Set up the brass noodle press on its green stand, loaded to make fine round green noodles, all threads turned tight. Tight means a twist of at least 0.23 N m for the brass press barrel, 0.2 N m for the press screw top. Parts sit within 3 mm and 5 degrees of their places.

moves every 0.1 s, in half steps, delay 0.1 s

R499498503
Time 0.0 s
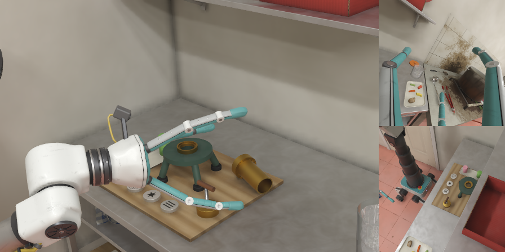C525 R509610465595509530530497405175t500404700i583548700m417548700e361646438

R502490514495494498500t500506500i495497500m505497500
R508478532488486497500t500512500i490494500m510494500
R511464559481474496500t500512500i490494500m510494500
R515452583476462495500t500511500i491495500m509495500
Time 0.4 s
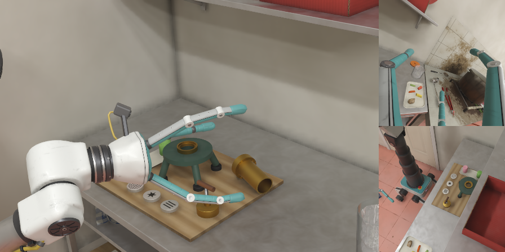C525 R509608468594509533534493406160t500414700i575543700m425543700e362645436

R511444613481452496500t500511500i490495500m510495500
R506442637491442500500t500511500i491495500m509495500
R495446656505438506500t500511500i491495500m509494500
R484452667520434515500t500511500i491494500m509494500
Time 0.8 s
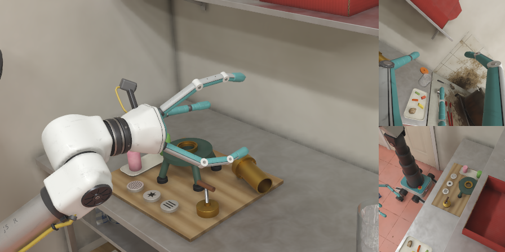C525 R510600486582511556557485419133t500428700i563537700m437537700e377641423

R475456669535434528500t500511500i491494500m510494500
R468458670547432542500t500511500i490494500m510495500
R466462669558432562500t500511500i490495500m510495500
R467466666567434582500t500511500i490495500m510494500
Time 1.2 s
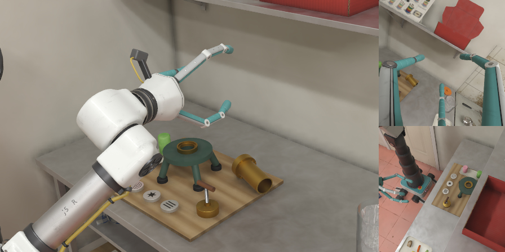C525 R504593515555508583582510444104t500443700i551529700m449529700e399638418

R472472659568436599500t500504500i495497500m505497500e632506535
R480478651565440611500t500516498i480488497m520488497e621508547
R489490643558444621500t500501500i497498500m502499500
R498502639549446629500t500509499i488493499m512493499
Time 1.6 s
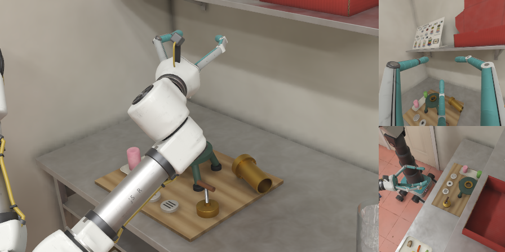C525 R498588541521495598573567488069t500458699i535520698m465520698e421639422

R504516641539450632500t500493501i508505501m492505501
R506528646529452634500
R502540652518454630500
R498552658509456628500
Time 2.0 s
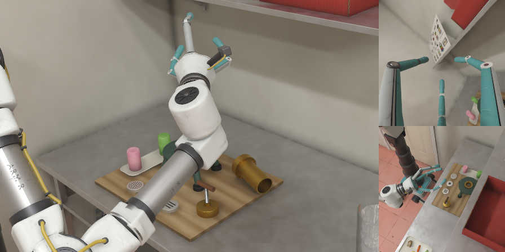C525 R498590563502481598508598519081t500452700i540523699m460523699e437641433

R487562663496458620500
R477568664489460612500
R465574662479462601500
R453576659472464589500
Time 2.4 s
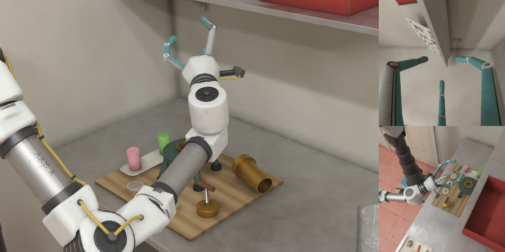C525 R496599589491479597443581512084t500451700i542524699m459524699e451641447

R439578654465468575500
R428578648461470559500
R418580640454472540500
R407580631451472522500
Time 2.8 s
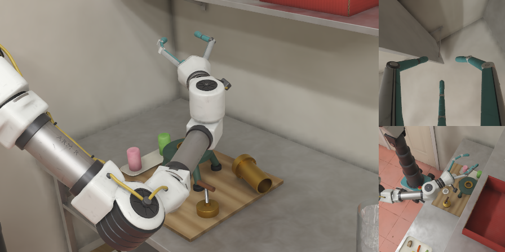C525 R486613614479491597415551487084t500451700i542524699m458524699e463637461

R397584618447470495500
R389590600447468464500
R391598575451462430500
R400604545458454401500
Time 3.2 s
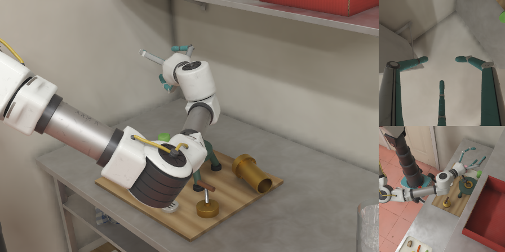C525 R469628632464518592421547460084t500451700i542524699m459524699e476626477

R420606516467444381500
R442602493475436371500
R464594479483428369500
R477586469489422371500
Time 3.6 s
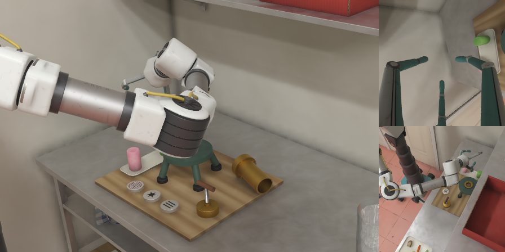C525 R456648634463556574477572434084t500451700i542524699m459524699e486609490

R486580464492414374500
R490572463495410380500e515434544
R490568463493404385500e511442543
R489562461492398390500e508444542
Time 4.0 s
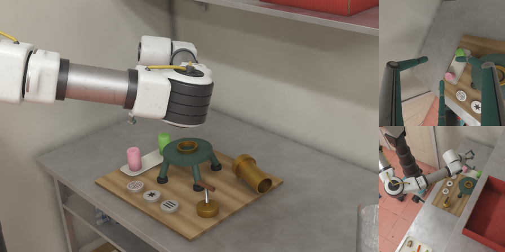C525 R455662628480578559555559441084t500451700i542524699m459524699e489598498

R486560458489392396500
R482558455487388401500
R476560451485384406500
R468560444481380412500
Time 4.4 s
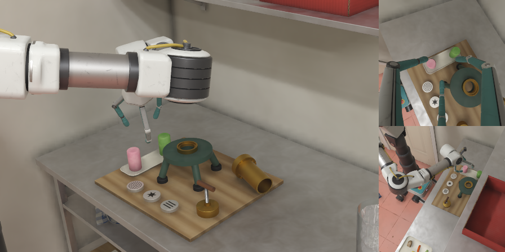C525 R454673620498588548599510487084t500451700i542524699m459524699e490590505

R463562437478380420500e496460541
R460562430475382428500e495460542
R463558427473392440500e495462537
R467552427474404450500
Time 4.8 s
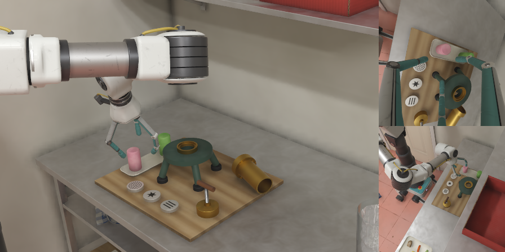C525 R450683610509591540581470551084t500451700i542524699m459524699e489584512

R473542435475422463500
R480534445479440472500
R486522463486460482500
R489514476491476489500
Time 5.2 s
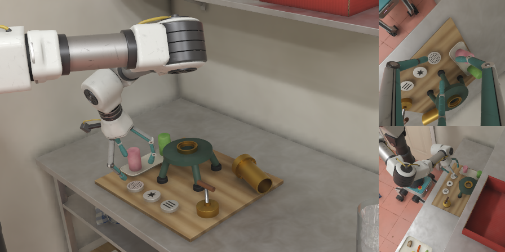C525 R447691599513594533545465582084t500451700i542524699m458524699e488579517

hold
hold
hold
hold
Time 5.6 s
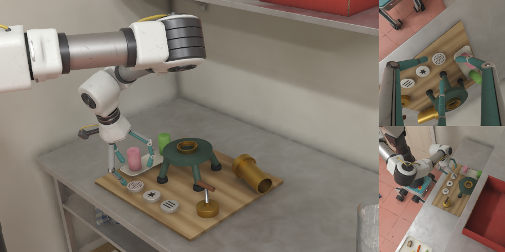C525 R446692597514594531537466586084t500451700i542524699m459524699e488578518

hold
hold
R494496501
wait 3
R496500502
R498508505495500502500t500505500i496497500m504497500
